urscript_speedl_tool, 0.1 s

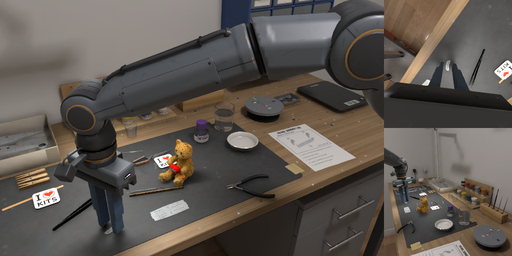R -170 525 499, 0 100 1, -86 0 51, 28. Camera 544, 0 51 86, 100 0 0

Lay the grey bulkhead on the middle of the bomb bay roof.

speedl(in_tool([0.007, -0.003, 0.012, 0.00, 0.00, 0.00]), a=5)
rq_move(199)
